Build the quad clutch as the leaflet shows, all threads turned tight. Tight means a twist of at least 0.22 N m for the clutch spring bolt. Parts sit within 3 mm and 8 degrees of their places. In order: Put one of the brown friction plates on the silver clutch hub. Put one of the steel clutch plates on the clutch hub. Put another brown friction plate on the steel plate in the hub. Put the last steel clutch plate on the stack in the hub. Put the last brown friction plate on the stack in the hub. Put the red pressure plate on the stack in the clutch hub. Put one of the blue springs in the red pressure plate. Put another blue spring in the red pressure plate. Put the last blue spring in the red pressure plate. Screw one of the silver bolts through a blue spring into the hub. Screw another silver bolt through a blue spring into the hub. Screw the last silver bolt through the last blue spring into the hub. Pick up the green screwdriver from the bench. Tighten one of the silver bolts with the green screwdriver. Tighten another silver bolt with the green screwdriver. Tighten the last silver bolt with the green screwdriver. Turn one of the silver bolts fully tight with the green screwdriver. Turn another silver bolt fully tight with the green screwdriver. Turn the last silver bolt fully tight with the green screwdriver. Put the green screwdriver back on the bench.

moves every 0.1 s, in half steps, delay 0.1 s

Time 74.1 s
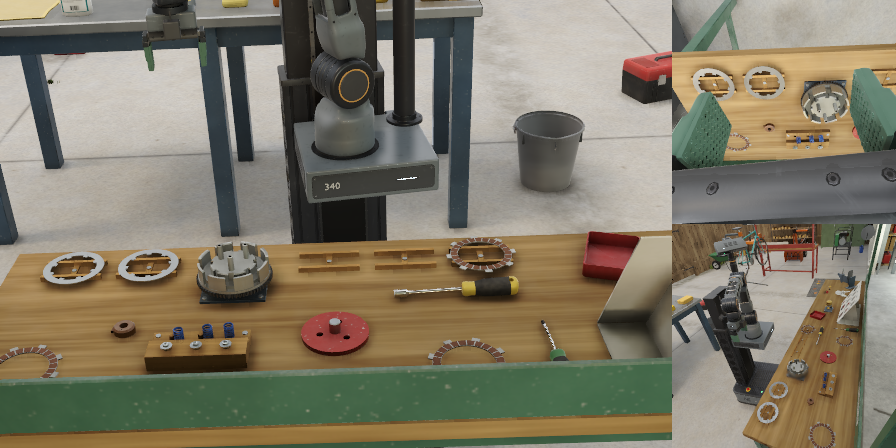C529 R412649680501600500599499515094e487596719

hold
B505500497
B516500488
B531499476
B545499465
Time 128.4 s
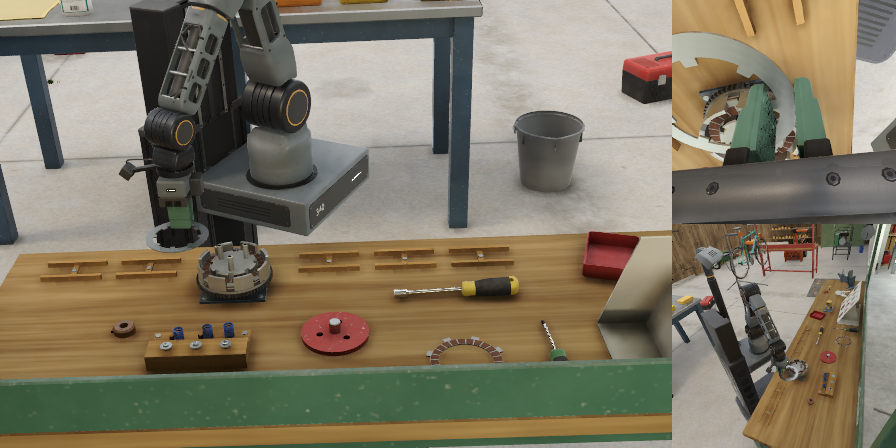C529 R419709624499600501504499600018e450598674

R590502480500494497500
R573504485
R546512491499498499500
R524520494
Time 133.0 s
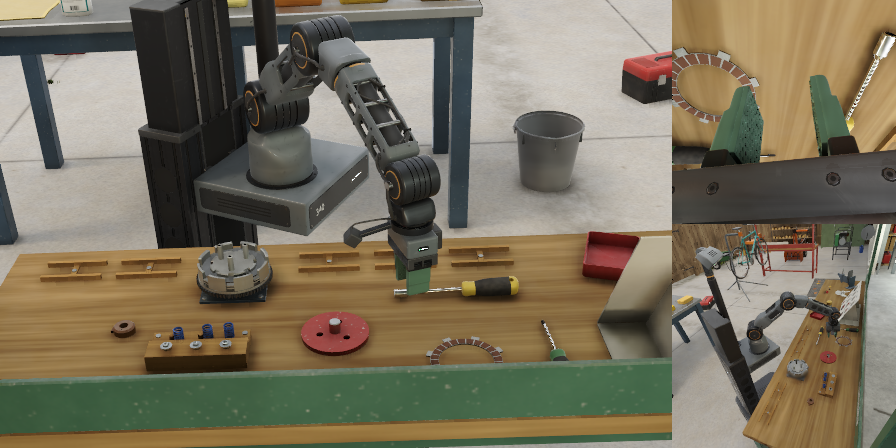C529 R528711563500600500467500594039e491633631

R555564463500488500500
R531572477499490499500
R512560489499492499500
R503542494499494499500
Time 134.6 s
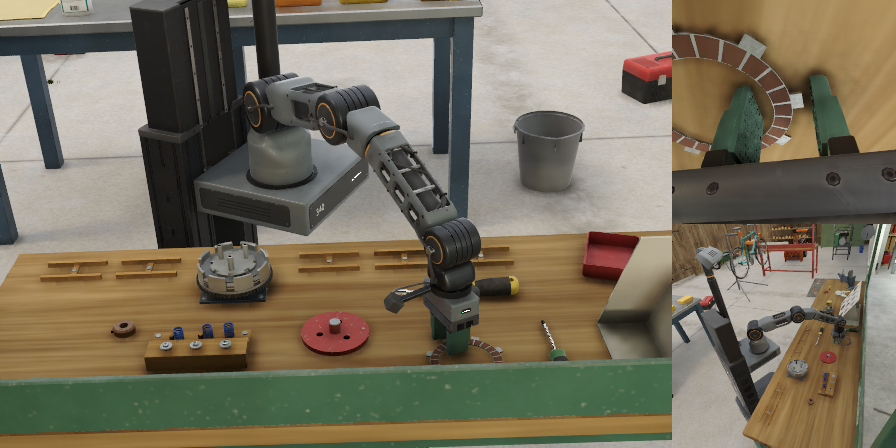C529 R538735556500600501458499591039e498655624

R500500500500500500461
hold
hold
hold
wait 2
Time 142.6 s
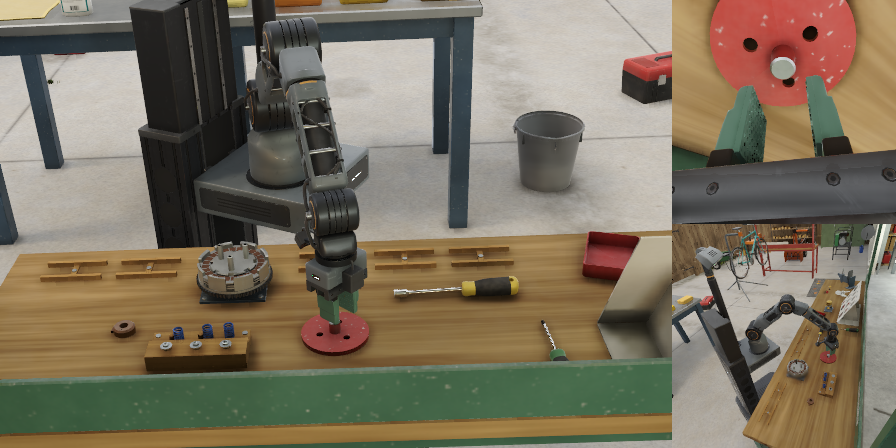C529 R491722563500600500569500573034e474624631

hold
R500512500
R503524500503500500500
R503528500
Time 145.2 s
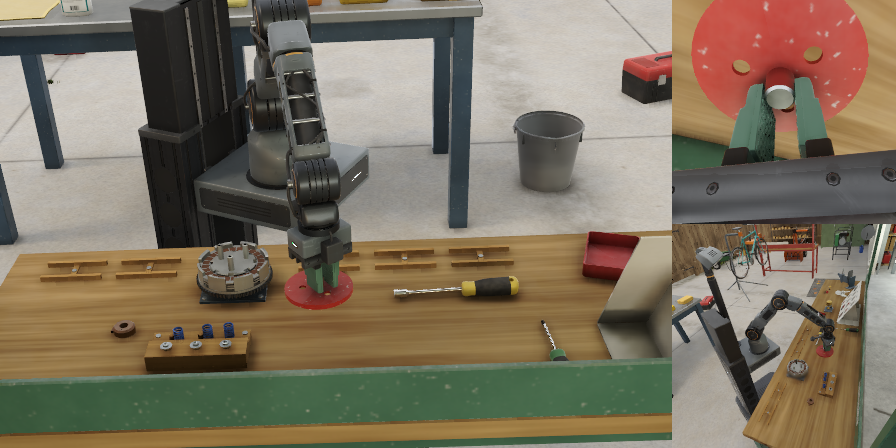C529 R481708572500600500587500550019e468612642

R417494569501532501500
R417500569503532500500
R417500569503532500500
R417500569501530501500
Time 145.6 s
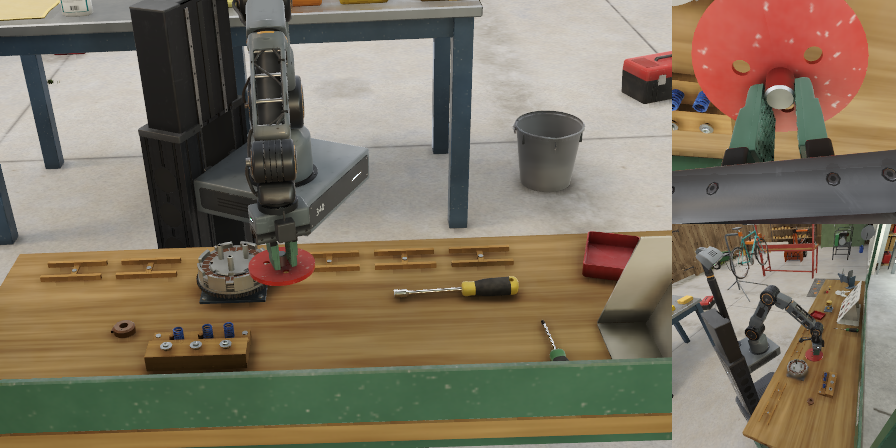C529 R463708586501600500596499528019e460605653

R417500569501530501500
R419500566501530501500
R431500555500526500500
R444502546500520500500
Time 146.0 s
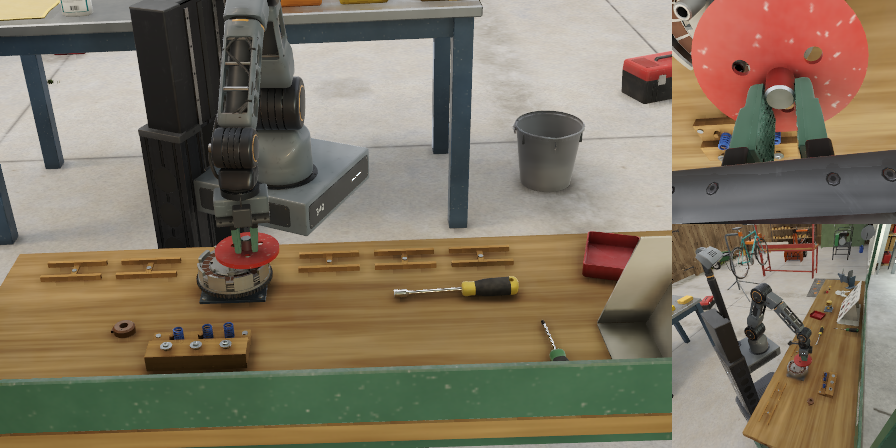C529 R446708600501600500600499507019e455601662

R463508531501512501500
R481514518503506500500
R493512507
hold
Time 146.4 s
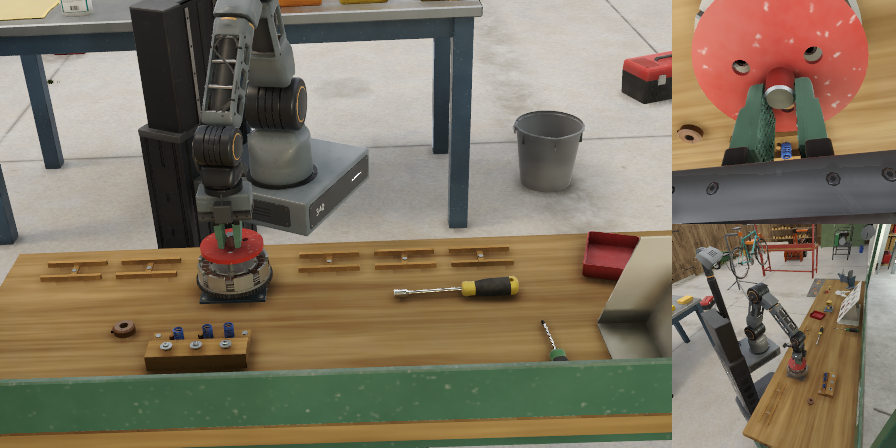C529 R441710604501600501600499501019e454600664

hold
hold
R500502497
R500506500
R500510500
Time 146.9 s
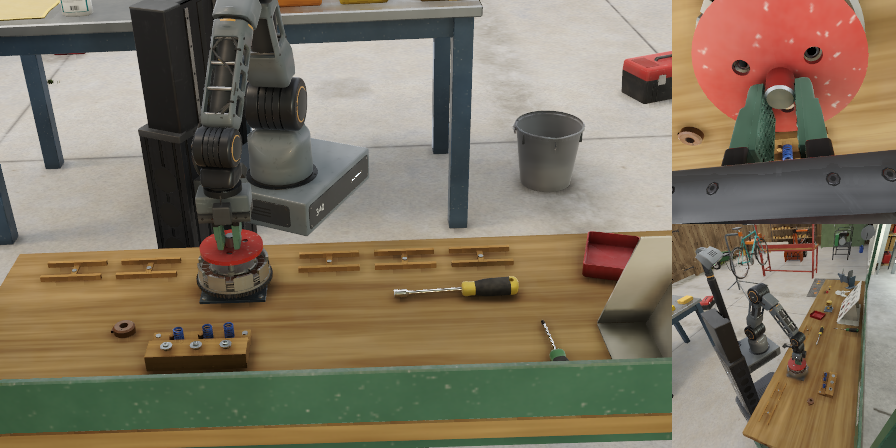C529 R441710604501600501600499501019e453601663

R500510500
R500510500
R500510500
R500510500
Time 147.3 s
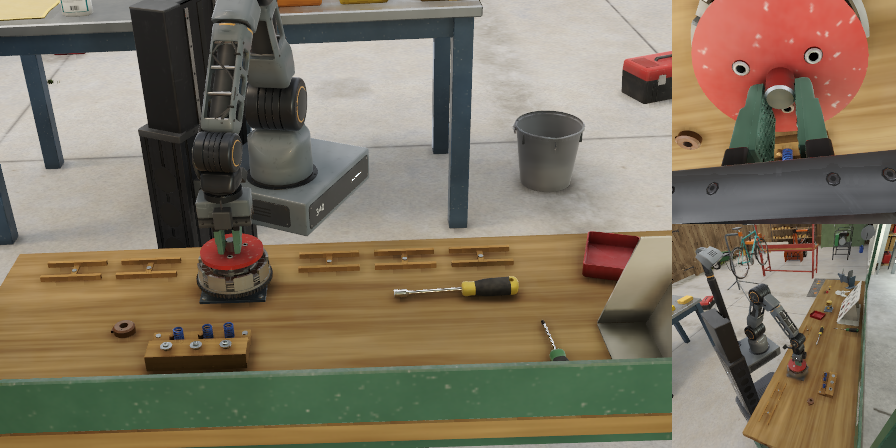C529 R441713604501600501600499501019e453601661

R500510500
R500510500
R500510500
R500510500
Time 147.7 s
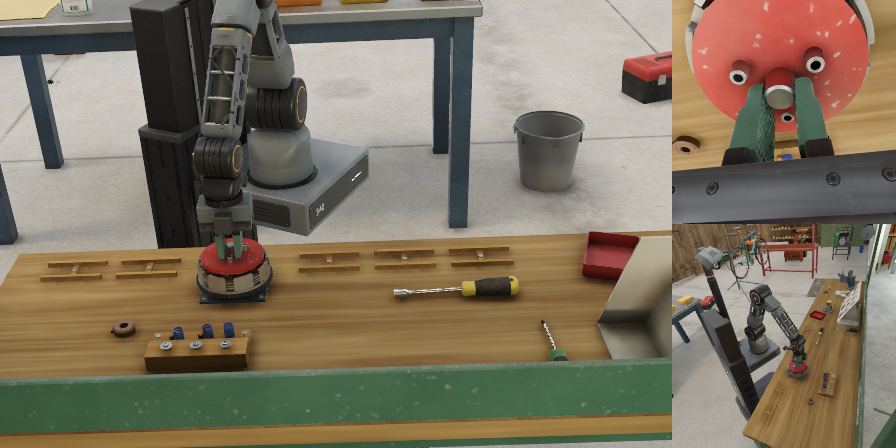C529 R441715604501600501600499501019e452602659

R500510500
R500510500
R500506500
hold
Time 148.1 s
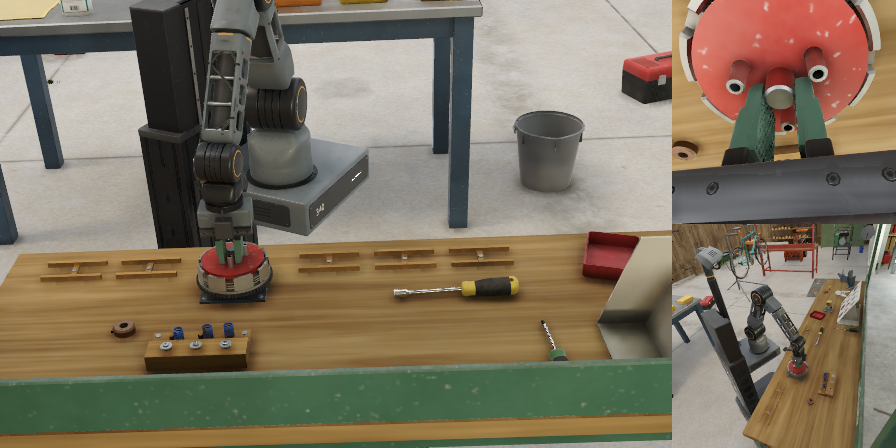C529 R441718604501600501600499501019e452603657

hold
R500500500500500500510
R500500500500500500505
hold
hold
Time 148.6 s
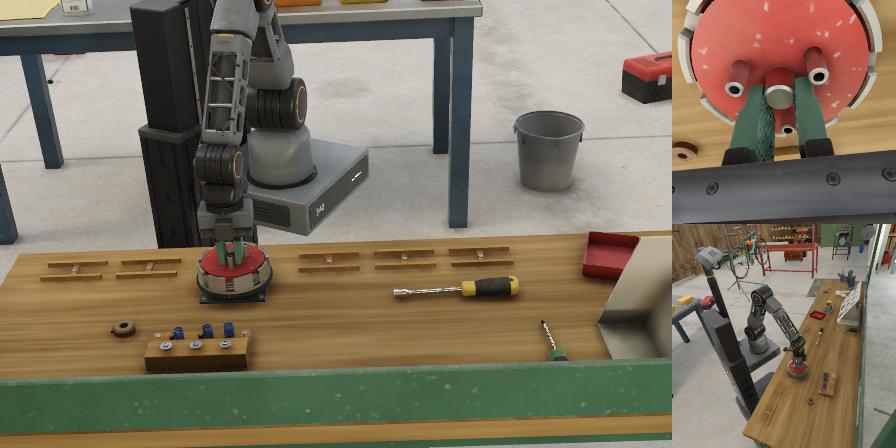C529 R441718604501600501600499501024e452603657

hold
hold
hold
hold
R500486500
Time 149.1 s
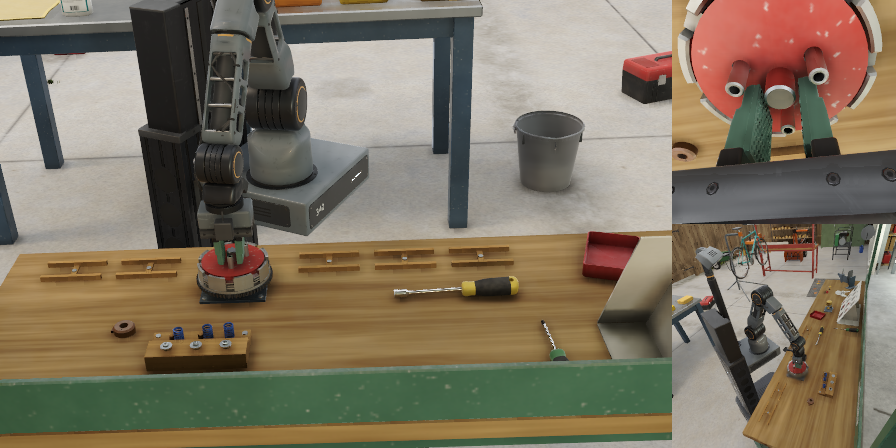C529 R441718604501600501600499501024e452603657

R500470500
R500462492
R502468479500500500507
R503480459
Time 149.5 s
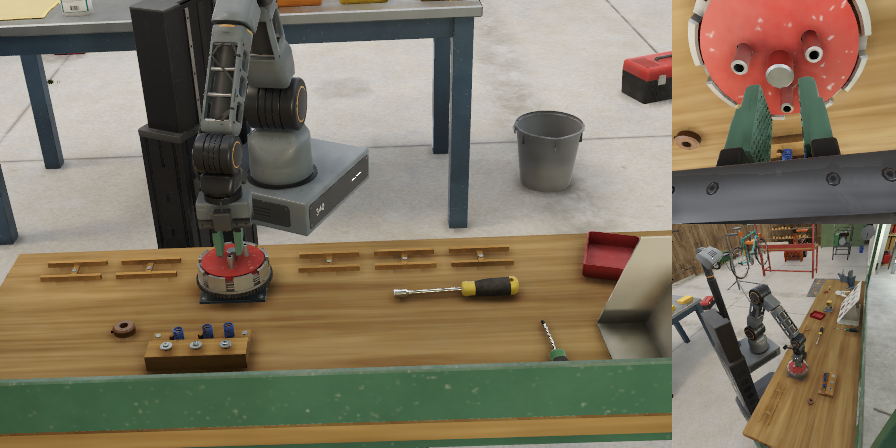C529 R441711602501600501600499501024e453601661

R502492443
R504500425499500501500
R506500413
R507500404
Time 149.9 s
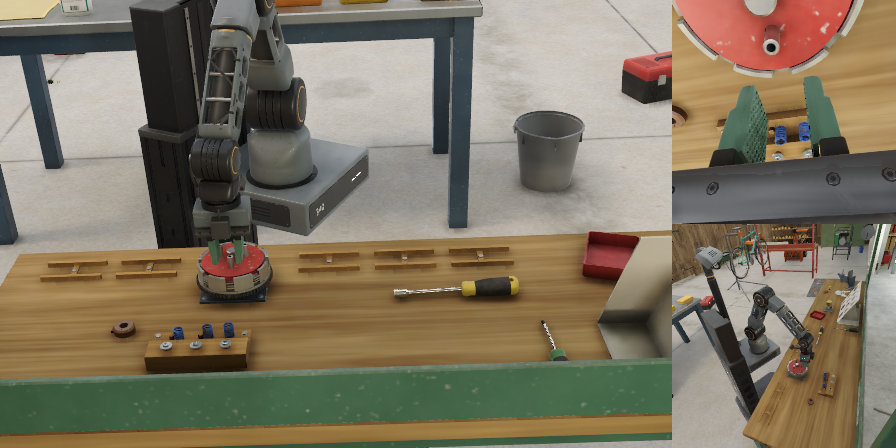C529 R442710587500600501600500501031e453606651

R505500403
R506504410
R505510420
R504526436
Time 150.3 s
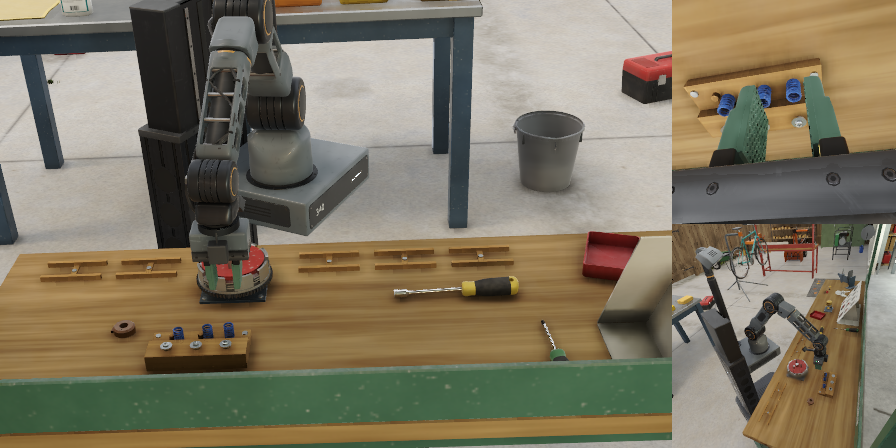C529 R443711568500600501600500501031e452615638

R503542456
R501542477
R499530493
R499514499
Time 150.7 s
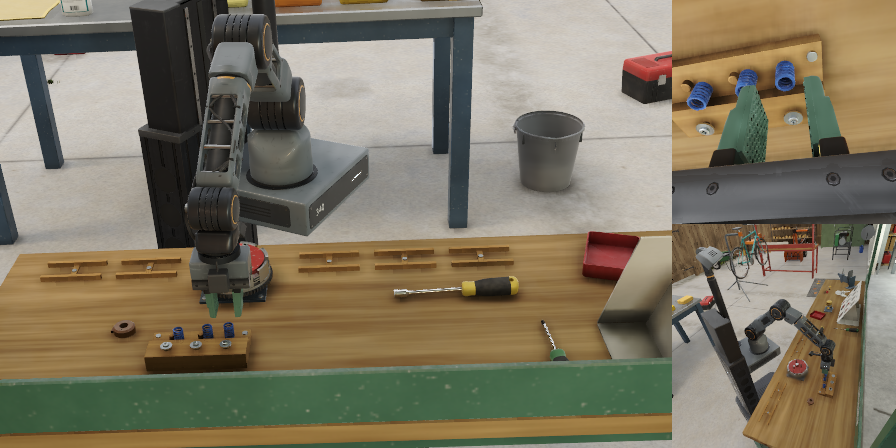C529 R443719561500600501600500501031e452622632

hold
hold
hold
R501514499
R502526496
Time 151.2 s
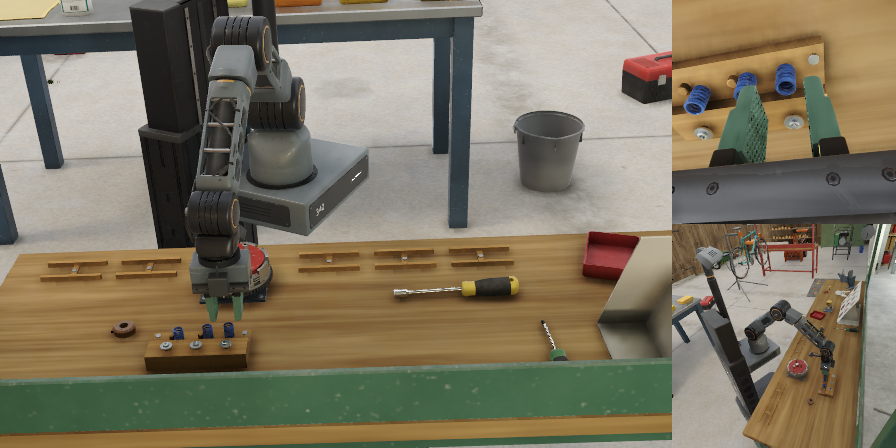C529 R443720561500600500600500501031e452623631

R502528496
R500522497
R500514500
hold
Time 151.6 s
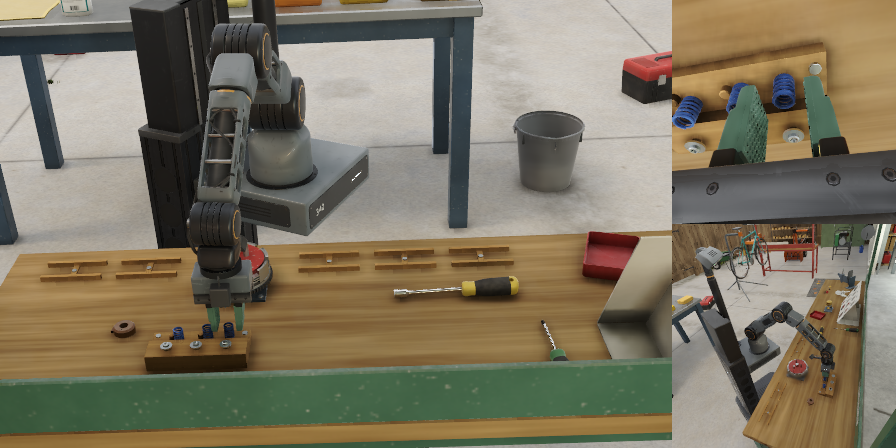C529 R444725561500600500600500501031e452625629

hold
R500500500499500501469
R500500500
R500500500500500500500
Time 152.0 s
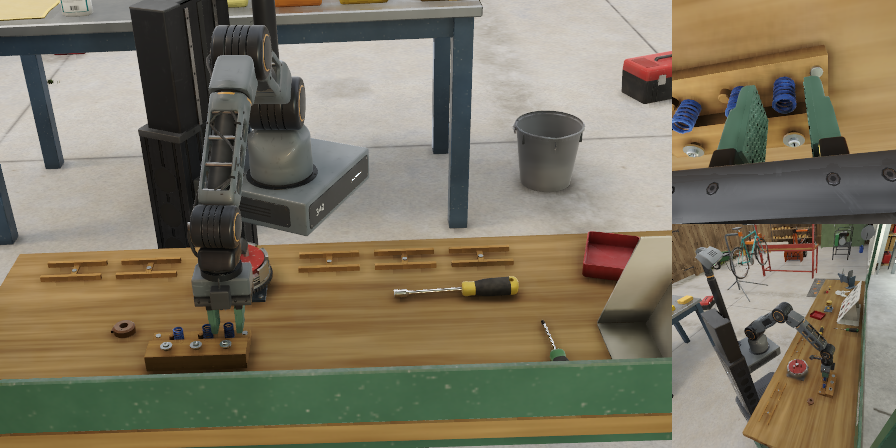C529 R444726561500600500600500500031e452625629

hold
hold
hold
hold
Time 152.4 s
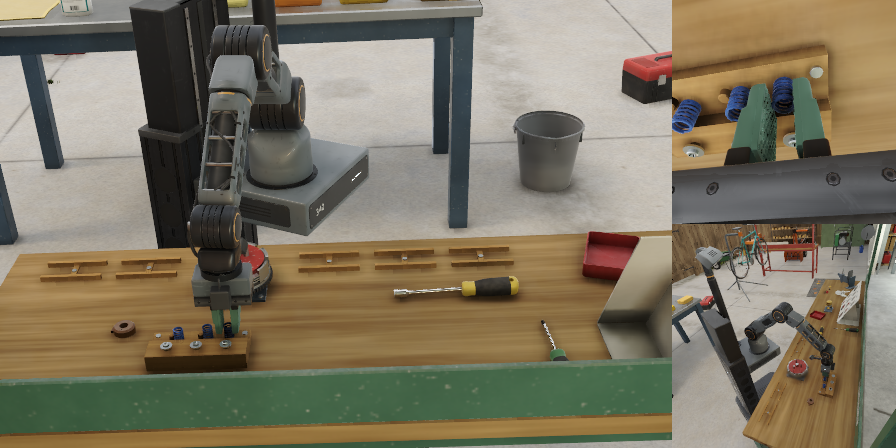C529 R444726561500600500600500500017e452625629

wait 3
R500482500
R500464503
R500442511
R499428520
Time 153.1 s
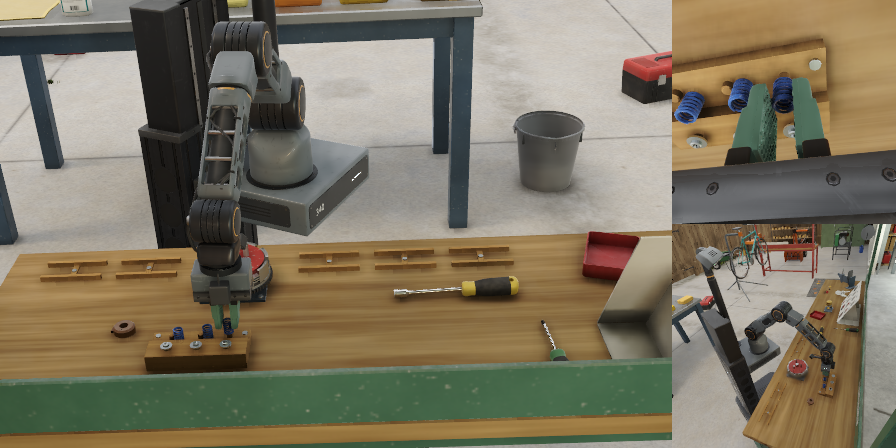C529 R444721561500600500600500501017e452622632

R497424544
R496436569
R495458589
R493480599
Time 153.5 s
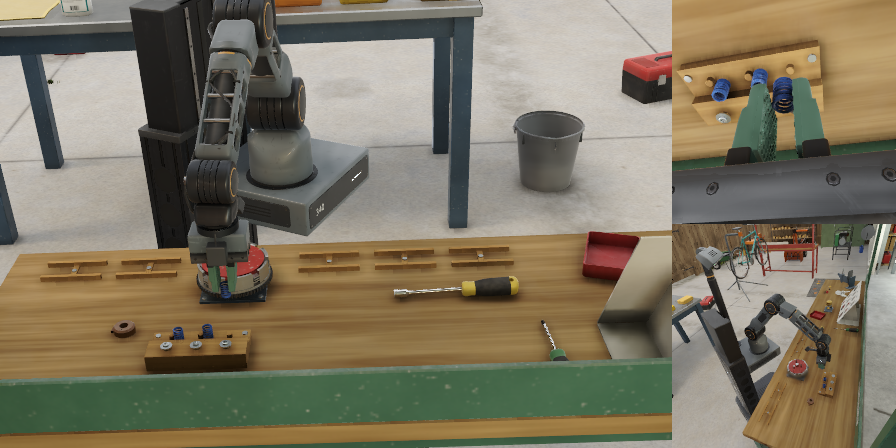C529 R443707570500600499600500501017e453613642

R493494599
R495500597
R495502583
R496504564
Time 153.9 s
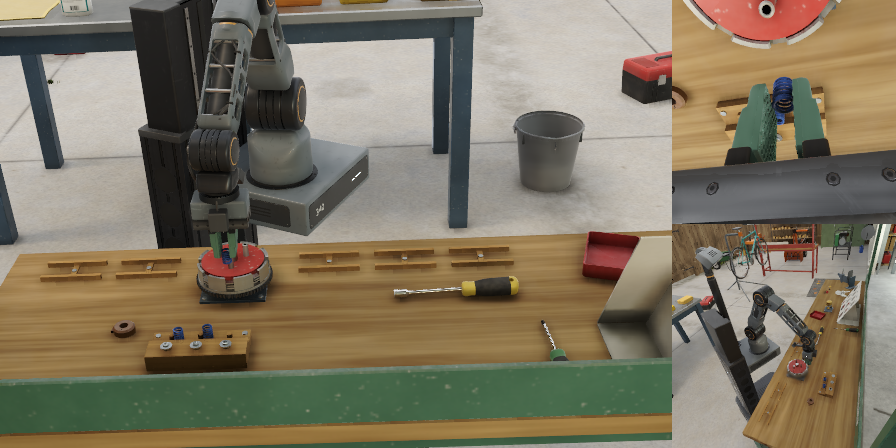C529 R441705593500600499600500500017e454602660

R497512541
R499516523
R500512508
hold
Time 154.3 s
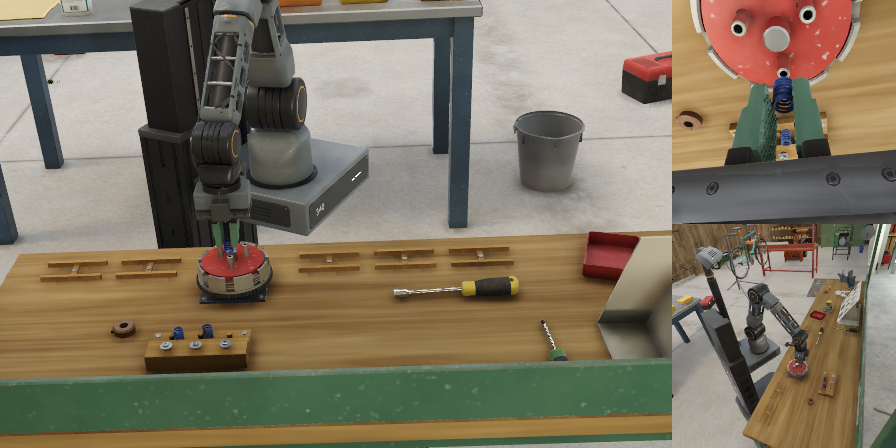C529 R441707600500600500600500500017e454600663

hold
hold
hold
R500506500
R500512500
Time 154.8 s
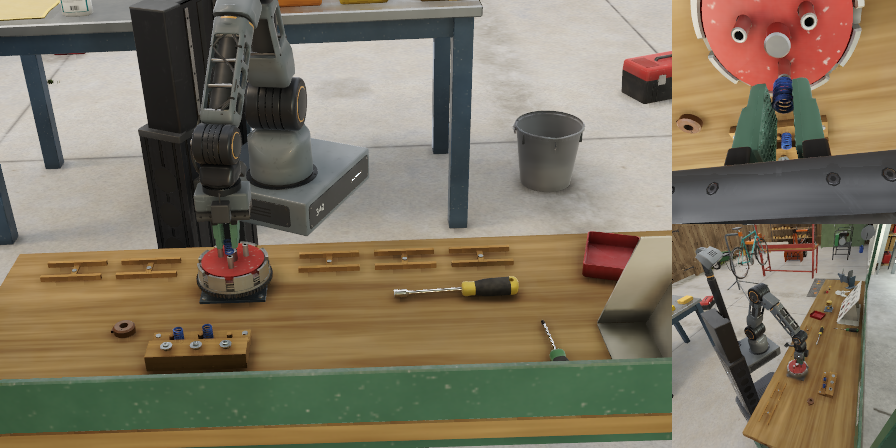C529 R441708601500600500600500500017e454601663

R500514500
R500512500
R500514500
R500518500
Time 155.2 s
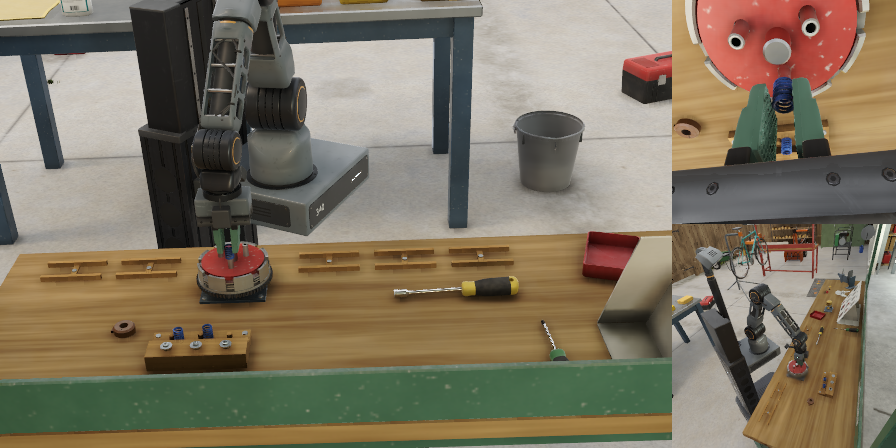C529 R441711601500600500600500500017e453601661

R500522500
R500520500500500500510
R500512500500500500507
R500504500
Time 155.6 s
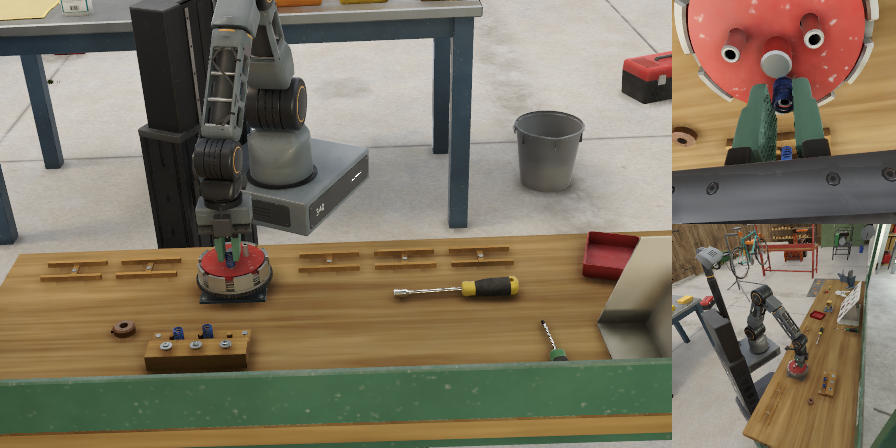C529 R441714601500600500600500500017e453603658

hold
hold
hold
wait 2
R500486494
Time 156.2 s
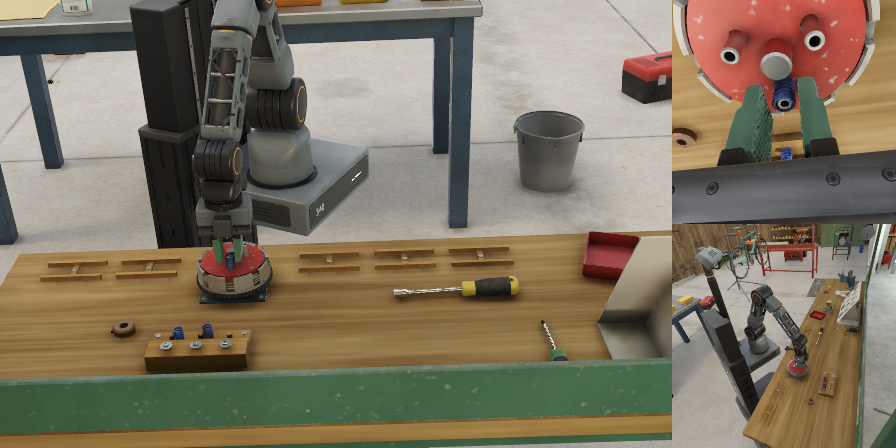C529 R441715601500600500600500500024e453603658

R498472489500500500507
R494476473
R491490454
R487498430
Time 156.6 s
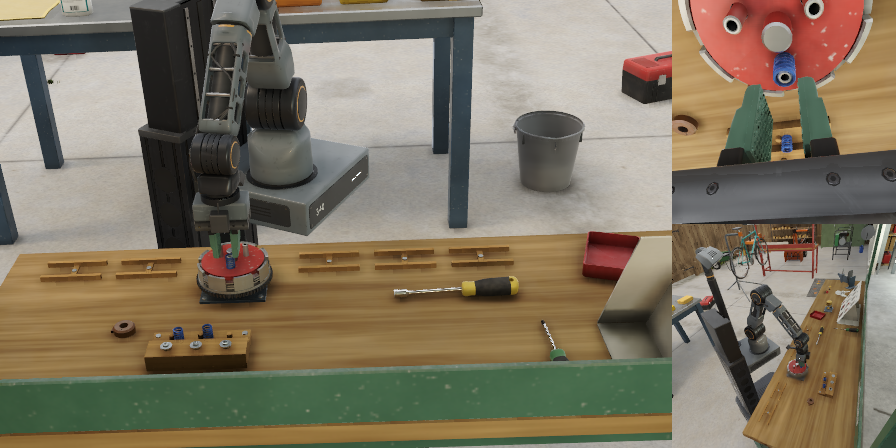C529 R440710595500600500600500500024e452603657

R484498414
R480500404
R480500402
R481502409
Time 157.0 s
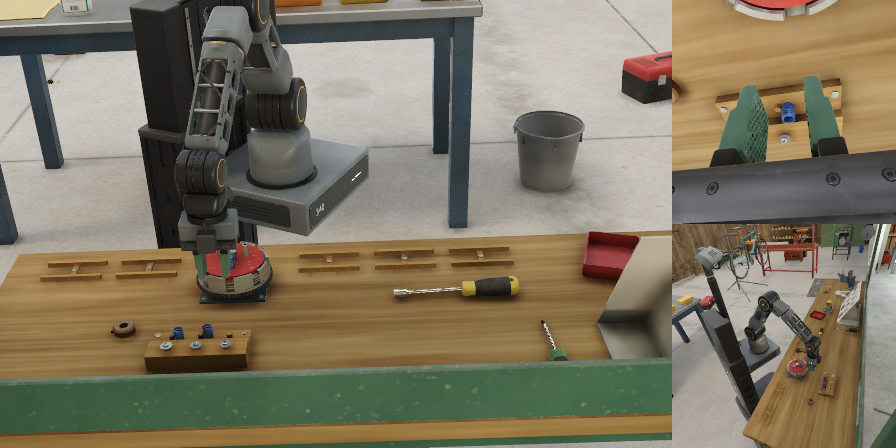C529 R436710575500600501600500500031e450612643

R484508417
R487526433
R491540451
R495542474
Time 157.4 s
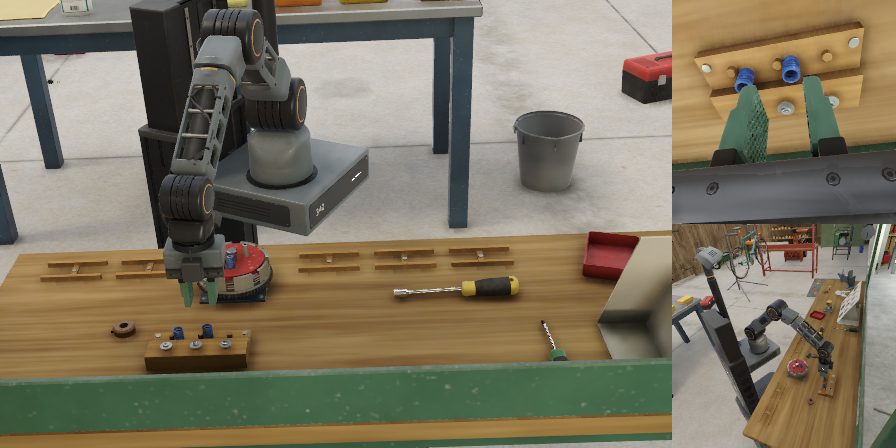C529 R433715561500600501600500500031e447622632

R496532490
R499518499
hold
hold
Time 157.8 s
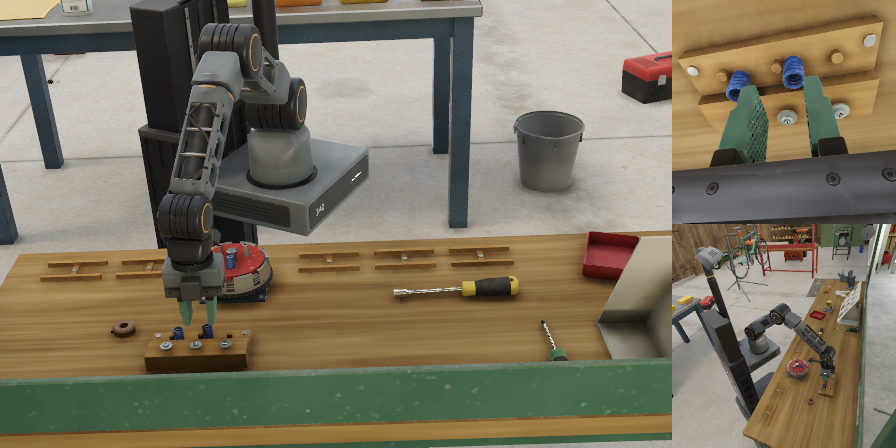C529 R432720559500600500600500500031e447625630

hold
R508512503
R514524506
R511528506
R504522502
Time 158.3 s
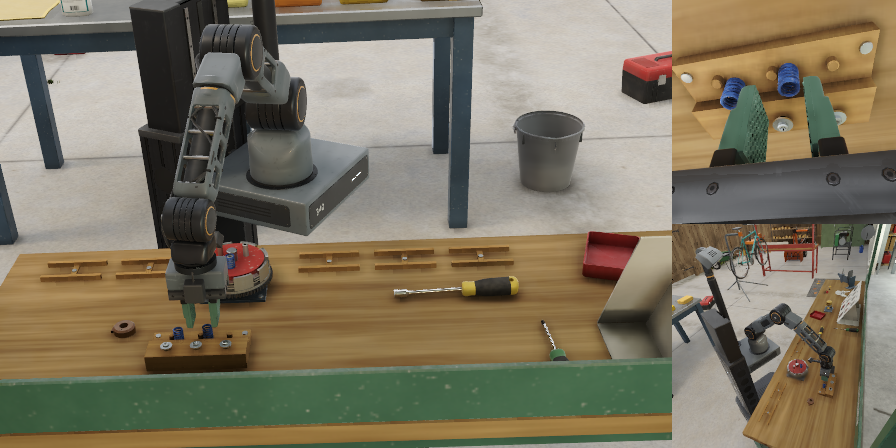C529 R434723560500600500600500501031e447626629

R501514501
hold
hold
R500498500500500500470
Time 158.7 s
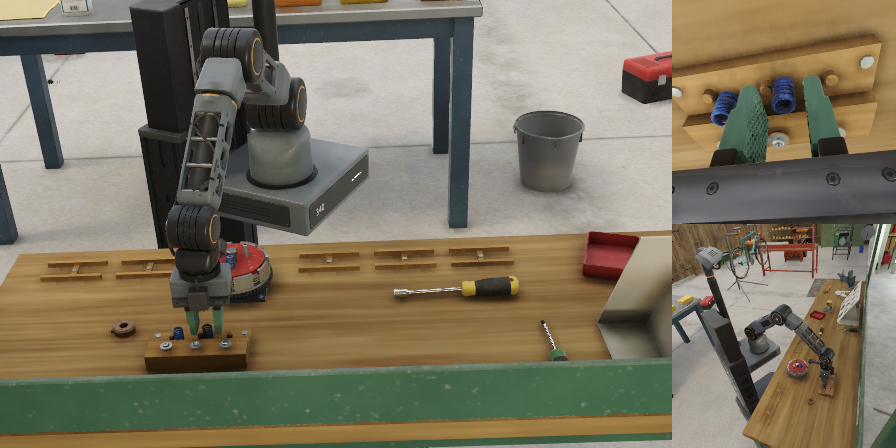C529 R435725560500600500600500500031e447627629

hold
hold
hold
hold
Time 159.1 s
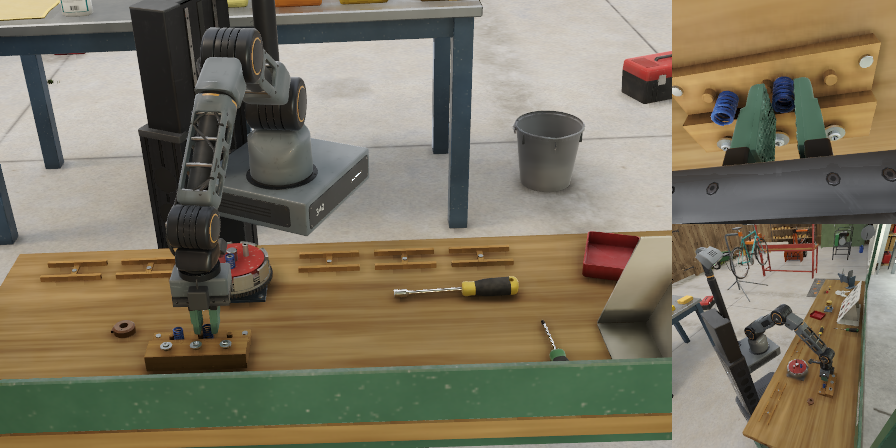C529 R435725560500600500600500501017e448626629

hold
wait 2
R500484500
R500464503
R502442509
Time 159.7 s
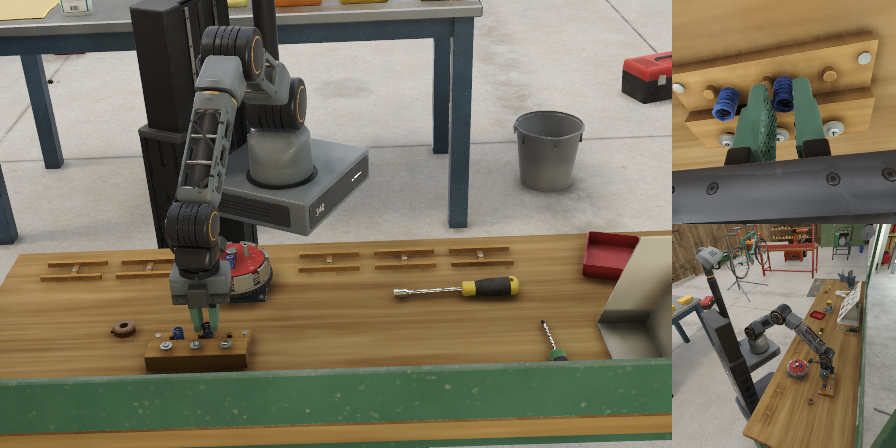C529 R435722560500600500600500501017e448625630

R505428520
R511428544
R517436569
R522458589
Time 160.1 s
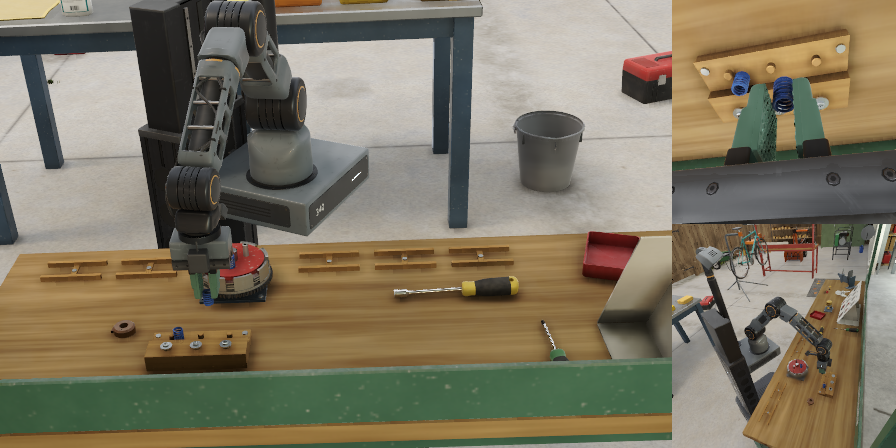C529 R437707569500600500600500500017e450613641

R524482597
R526496602
R525500604
R524500600503500500500
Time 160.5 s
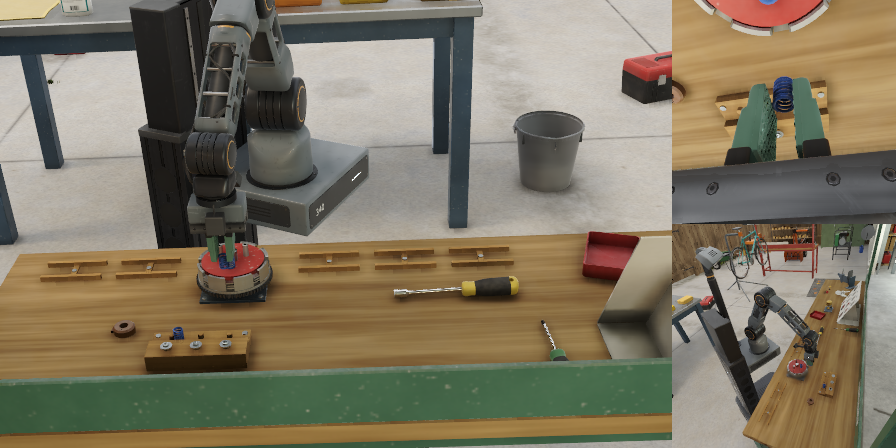C529 R442705591500600499600500500017e454603657

R523502596
R521502582
R516502564501500499500
R510508540
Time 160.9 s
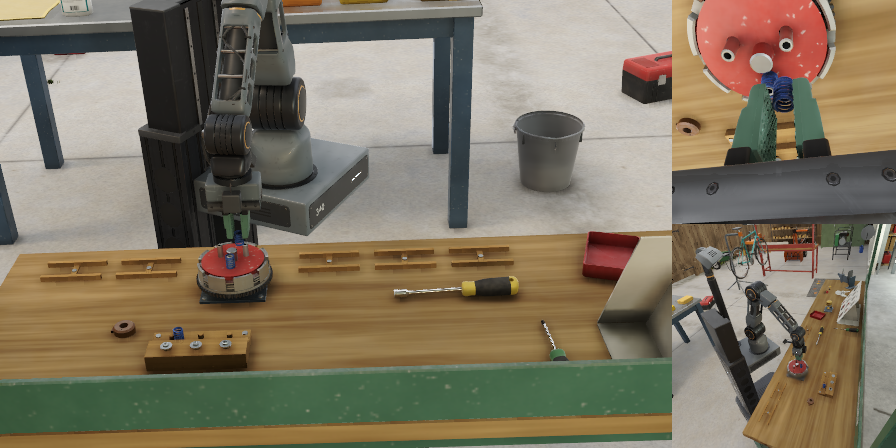C529 R446705608500600500600500500017e456598671

R505516520
R502512509
hold
hold
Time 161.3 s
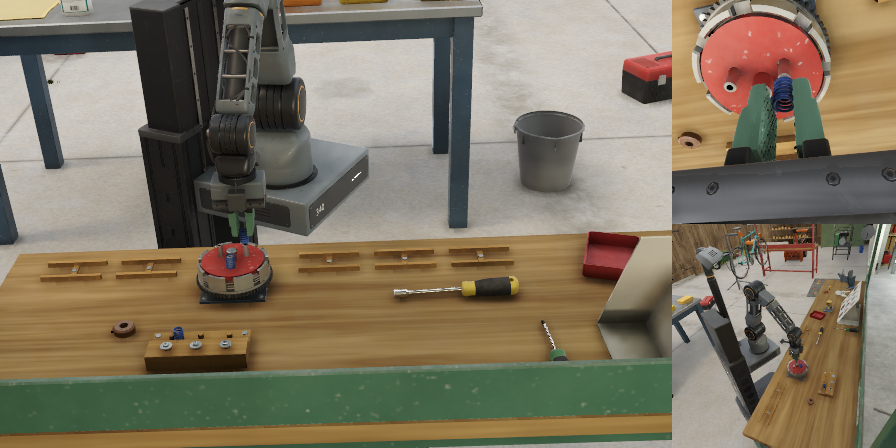C529 R447707611500600501600500500017e456598671

hold
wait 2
R500506500
R500512500
R500514500
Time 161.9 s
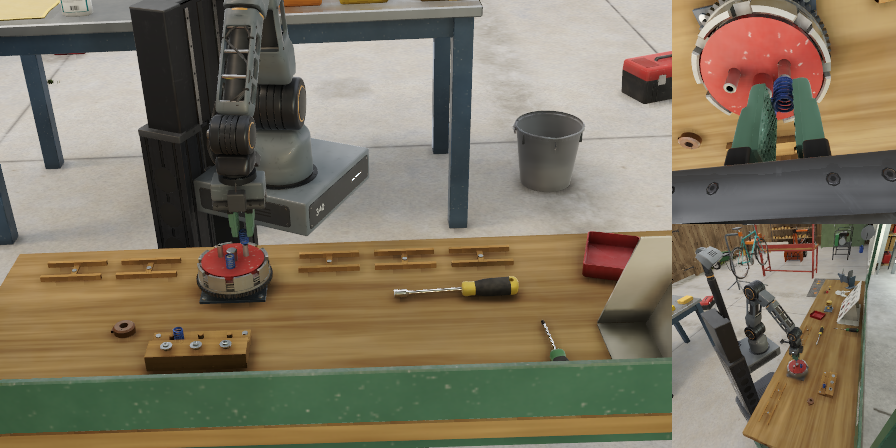C529 R447708611500600501600500500017e456598671

R500514500
R500516500
R500518500
R500520500
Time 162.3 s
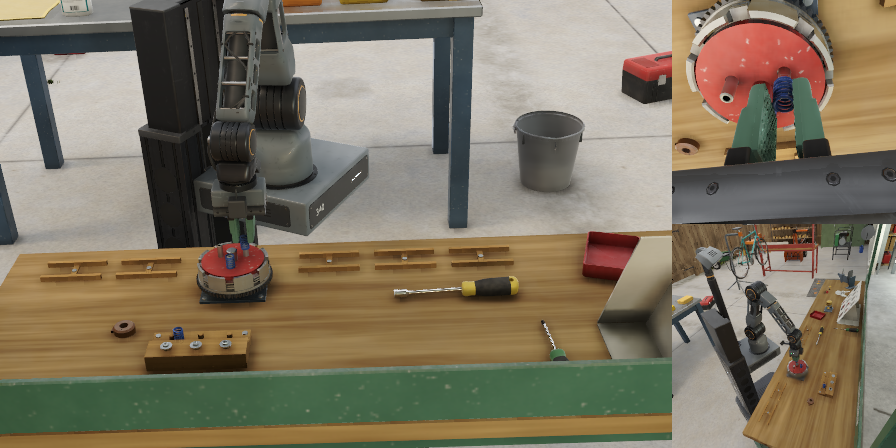C529 R447712611500600501600500500017e456599667

R500520500500500500510
R500514500500500500506
hold
hold
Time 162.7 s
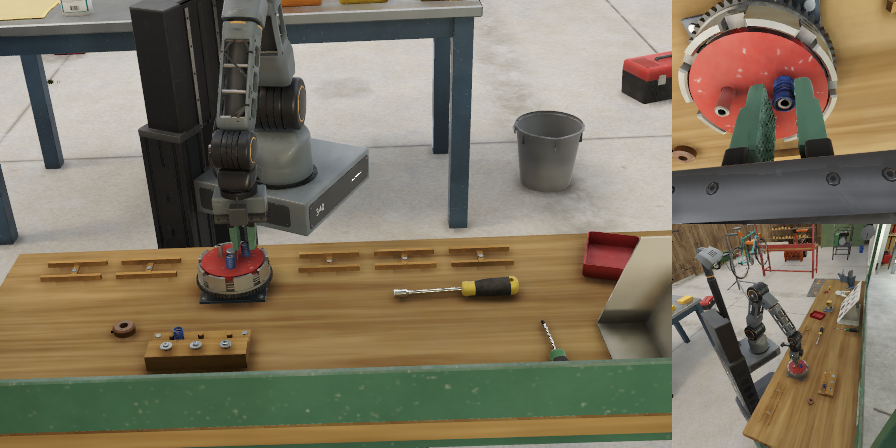C529 R447715611500600501600500500027e455600665

hold
hold
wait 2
R497484494
R493472487500500500508
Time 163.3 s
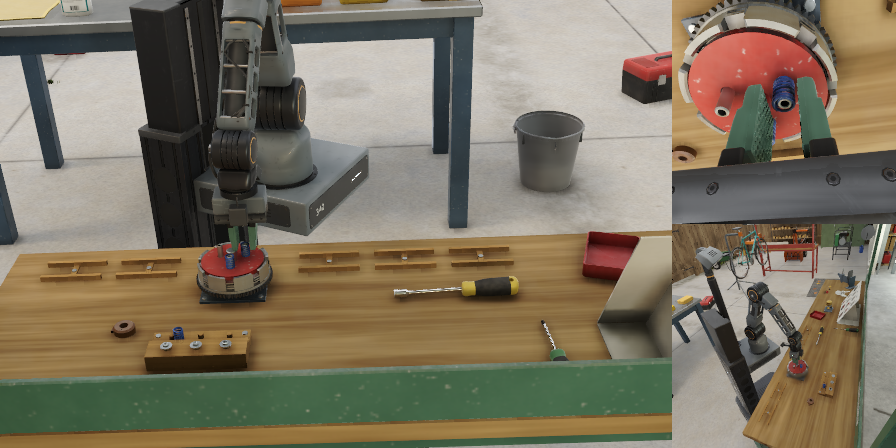C529 R447715611500600501600500500023e455600665

R486476470
R477490451
R467498429
R460500415
